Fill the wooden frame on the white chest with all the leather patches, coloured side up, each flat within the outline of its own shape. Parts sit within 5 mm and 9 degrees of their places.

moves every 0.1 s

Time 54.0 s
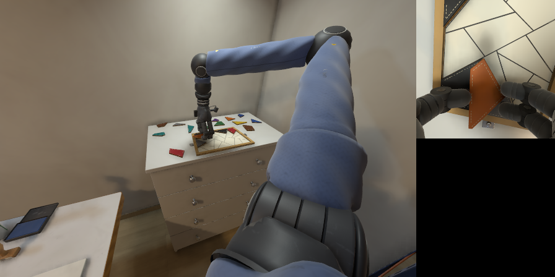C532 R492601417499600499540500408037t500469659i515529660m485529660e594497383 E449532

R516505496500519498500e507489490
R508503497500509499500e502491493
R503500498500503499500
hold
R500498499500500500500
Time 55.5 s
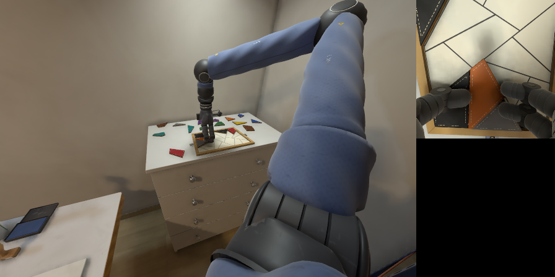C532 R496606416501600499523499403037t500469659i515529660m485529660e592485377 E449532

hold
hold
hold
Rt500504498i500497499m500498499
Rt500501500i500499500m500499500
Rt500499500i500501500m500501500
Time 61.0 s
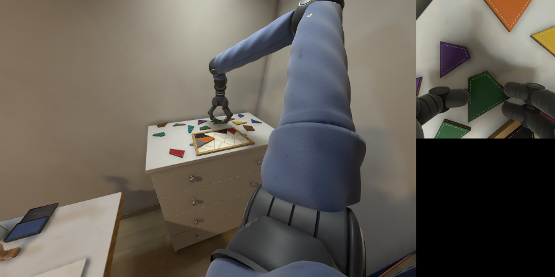C532 R517603467502600500585498448044t500467659i515533661m485533660e577477379 E449532

R477489446500532500500
R475494441500535500500
R475499443499534500500
R478505451499529500500
R483508462499522500500
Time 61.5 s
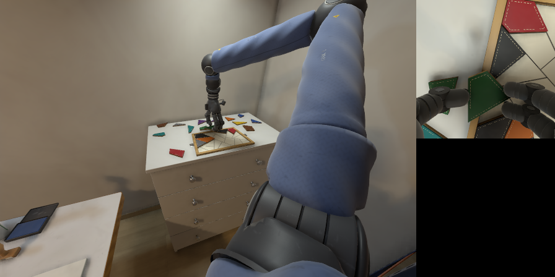C532 R505601439501600500543500410044t500467659i515533661m485533660e589481376 E449532

R490507475499514501500
R495503487499507501500
R499501494499503500500
R499499497499501500500
hold
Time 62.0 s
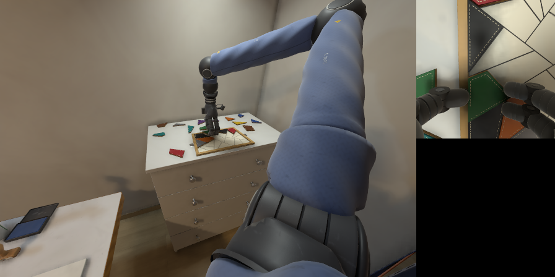C532 R502603432501600499530499404044t500467659i515533661m485533660e590483377 E449532

hold
hold
R501499499500499501500
R501501499500499502500
R501503499
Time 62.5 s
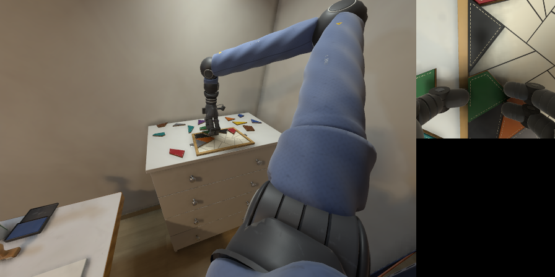C532 R502604433499600499530499405044t500467659i515533661m485533660e592484377 E449532

R500503499
R499502499
R499501498
R498500498
R498499498
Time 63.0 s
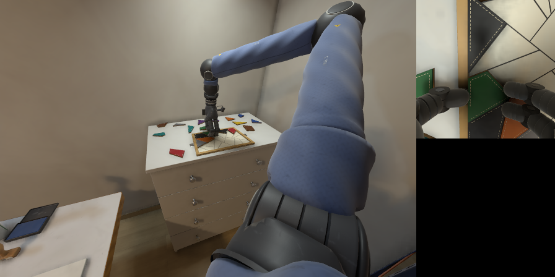C532 R501606433499600499531499405044t500467659i515533661m485533660e592485378 E449532

R498498499
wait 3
Rt500504498i500497499m500497499
Rt500501500i500499500m500499500
Rt500499500i500501500m500501500
Rt500497500i500503502m500503502
Rt500496500i500504503m500504503
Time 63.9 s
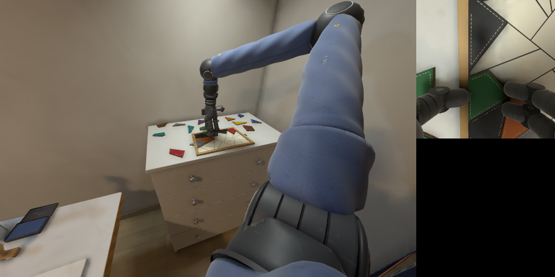C532 R501606433499600499530499405046t500466659i515534661m485534661e591485378 E449532

Rt500496501i500502501m500502501
Rt500498501
hold
R500496498
R500492498
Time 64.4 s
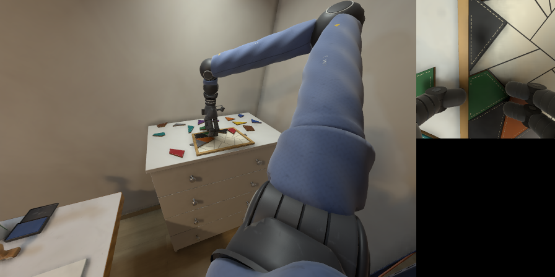C532 R501605432499600499530499405051t500463660i515536662m485536662e591485378 E449532

R501487501500504500500
R502484507500512500500
R504486516500523500500
R506492525500535500500t500501500e495503505
R508496532500543500500e488497504
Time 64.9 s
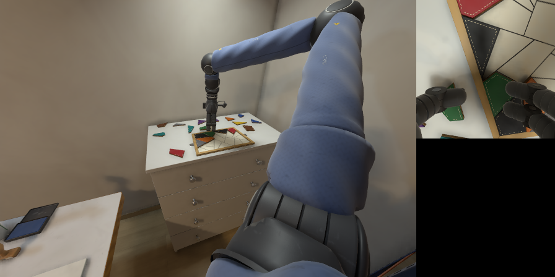C532 R503600441498600499491498400050t500463660i515536662m485536662e591484378 E449532

R508498534501546500500e488502507
R508497533501547499500e492511512
R509498533500546500500e490510513
R509498533500546500500e484501509
R508498533500547499500e483504511
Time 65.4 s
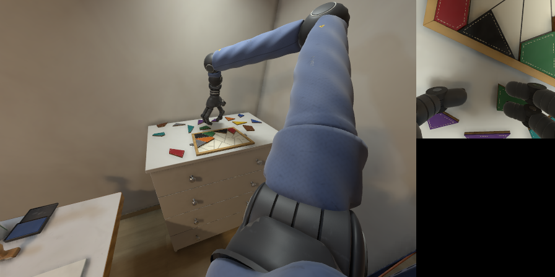C532 R508600460498600499418498442050t500463660i515536662m485536662e584485381 E449532

R508498533501547499500e487513515
R508500533501546500500e486513515
R508503533501546500500e481507513
R508506534500546500500e480511515
R507509531500543500500
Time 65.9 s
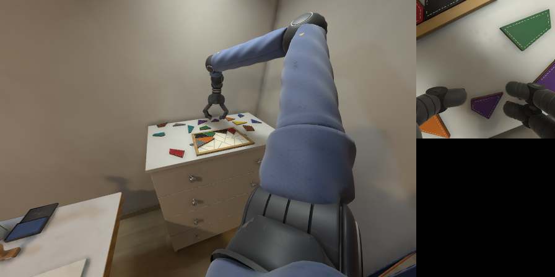C532 R512602479499600500403499523050t500463660i515536662m485536662e576489388 E449532

R507510524501534500500
R505507516501524500500
R502503508501513500500
R501501502501506500500
hold
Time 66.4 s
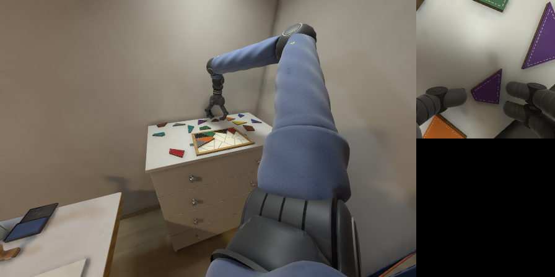C532 R514606485499600501415499553050t500463660i515536662m485536662e573495392 E449532

hold
hold
R500503498i500499500m500499500
R500507498t500503499i500498499m500498499
R501505498t500501500i500499500m500499500
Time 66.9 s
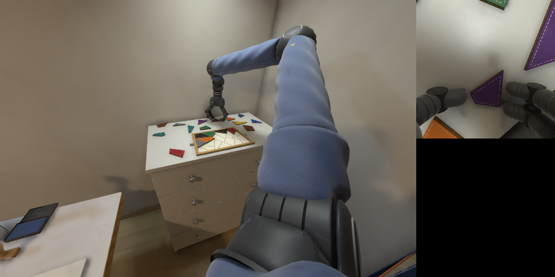C532 R514608485499600501415499553048t500465660i515535662m485535661e574496392 E449532

Rt500502499i500498499m500498499
Rt500503498i500497499m500497499
Rt500504498i500496499m500496499
Rt500501499i500498499m500498499
Rt500506500i500494499m500494499
hold
Ri500495500m500495500
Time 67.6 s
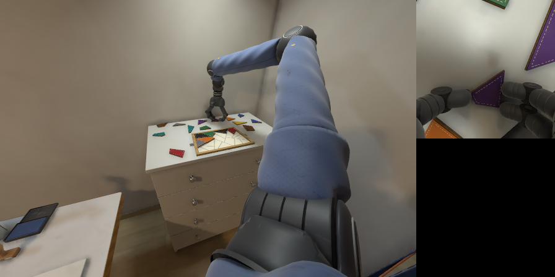C532 R514608485499600501415499553038t500470659i515530660m485530660e574496392 E449532

Rt500500499i500499499m500499499
Rt500502498i500498498m500498498
Rt500504497i500496498m500496498
Rt500505498
R500497498
R500492498
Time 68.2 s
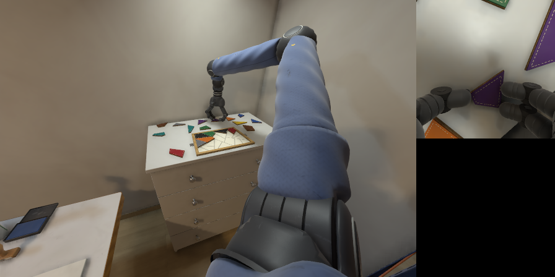C532 R514608485499600501415499553038t500469659i515529660m485529660e574496392 E449532

R499487496500498500500
R497484487500491500500
R495483475500483500500
R491485458500470500500
R486487445500459500500
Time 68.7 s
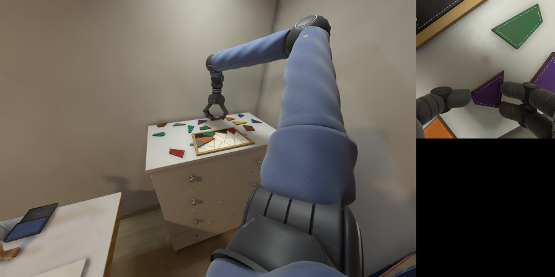C532 R511601472498600501402498521038t500469659i515529660m485529660e579490387 E449532

R485492439500454499500
R485496438500453499500
R484499438499452500500
R484499438499453500500
R484499438499453500500e506485485
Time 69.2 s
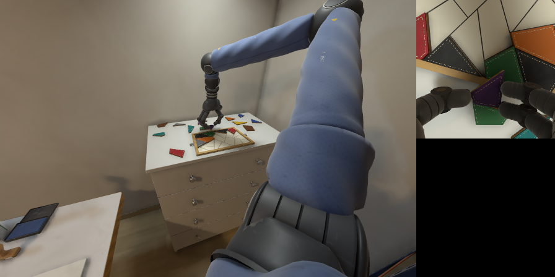C532 R502599441499600501420500440038t500469659i515529660m485529660e588482377 E449532

R484499438498453500500
R484499437498452499500
R484500438499453500500
R483501438499453500500
R484501440499454500500
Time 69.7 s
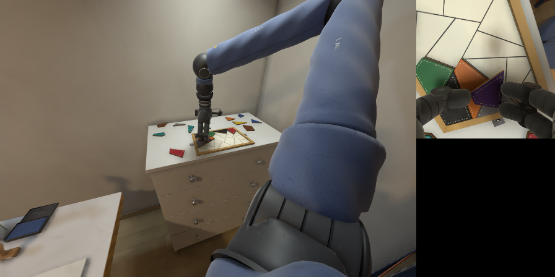C532 R495600412500600500486500401038t500469659i515529660m485529660e589473369 E449532

R487504450498462500500
R490507462498471500500
R493507477499483500500
R496504488499491500500
hold
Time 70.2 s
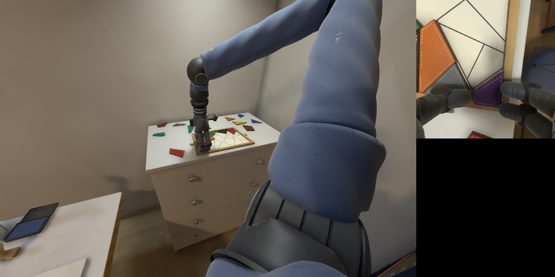C532 R490603395501600500532499405038t500469659i515529660m485529660e586469368 E449532

hold
hold
R500499498500500501500
R500501498
R500503499
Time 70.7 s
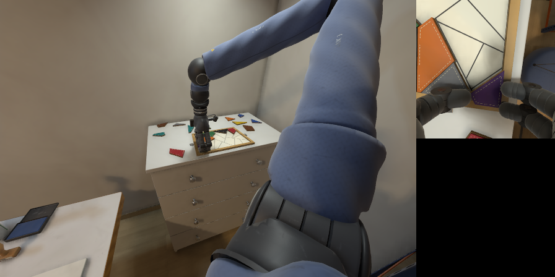C532 R490603394500600499532499405038t500469659i515529660m485529660e587470368 E449532

R500504499
R500503499
R500502498
hold
R500499498
hold
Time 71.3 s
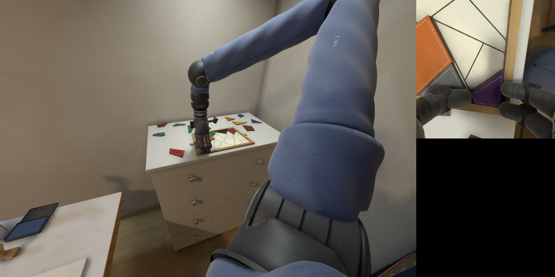C532 R490605394500600499532499405038t500469659i515529660m485529660e587471369 E449532

hold
Rt500503499i500498500m500498500
Rt500499500i500499500m500499500
Rt500498500i500502500m500502500
Rt500497500i500503500m500503500
Rt500497500
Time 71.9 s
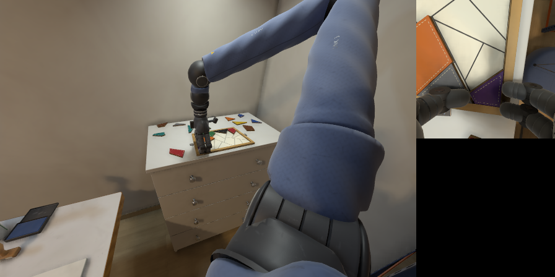C532 R490605394500600499532499405040t500468659i515531660m485531660e587471369 E449532

hold
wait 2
R500496498
R500492498
R495488501
R486485507
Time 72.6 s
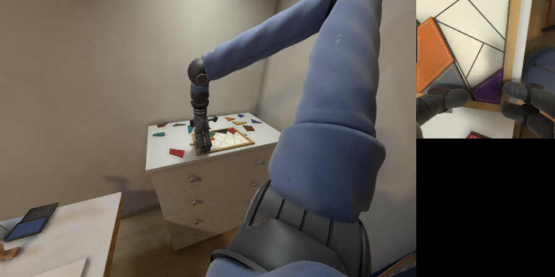C532 R489603395500600499532499405044t500466659i515532660m485532660e586470368 E449532

R474487515500499500500
R462492524
R454496529
R451498531
R452499529501499501500e453505520
